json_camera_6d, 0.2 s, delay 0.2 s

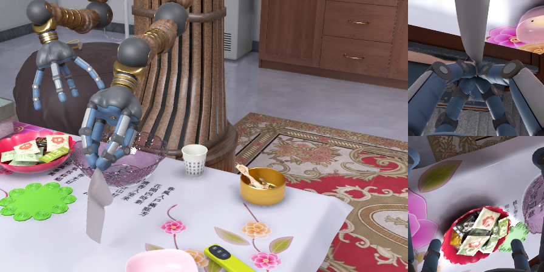R -446 -136 1830, 30 94 14, 5 14 -99, 195, tips 0 -110 179, 109 0 179, 0 109 179, -109 0 179. L -235 56 1237, -24 90 -36, 73 41 55, 5, tips 0 12 179, 12 -1 178, 0 -13 178, -11 0 178. Camera 778, 1 -91 -41
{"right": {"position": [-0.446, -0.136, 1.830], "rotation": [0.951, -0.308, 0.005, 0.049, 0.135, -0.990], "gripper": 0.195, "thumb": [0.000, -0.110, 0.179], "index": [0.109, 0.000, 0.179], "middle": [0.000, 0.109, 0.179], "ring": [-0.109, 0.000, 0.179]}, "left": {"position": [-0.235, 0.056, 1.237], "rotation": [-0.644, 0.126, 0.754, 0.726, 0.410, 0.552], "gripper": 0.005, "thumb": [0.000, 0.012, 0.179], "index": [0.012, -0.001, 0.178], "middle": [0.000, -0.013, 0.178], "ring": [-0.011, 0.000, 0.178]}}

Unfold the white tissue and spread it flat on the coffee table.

{"right": {"position": [-0.446, -0.136, 1.830], "rotation": [0.952, -0.307, 0.006, 0.050, 0.136, -0.990], "gripper": 0.195, "thumb": [0.000, -0.110, 0.179], "index": [0.109, 0.000, 0.179], "middle": [0.000, 0.109, 0.179], "ring": [-0.109, 0.000, 0.179]}, "left": {"position": [-0.235, 0.056, 1.237], "rotation": [-0.644, 0.126, 0.754, 0.726, 0.410, 0.552], "gripper": 0.000, "thumb": [0.000, 0.008, 0.176], "index": [0.007, 0.000, 0.176], "middle": [0.000, -0.009, 0.176], "ring": [-0.006, 0.000, 0.176]}}
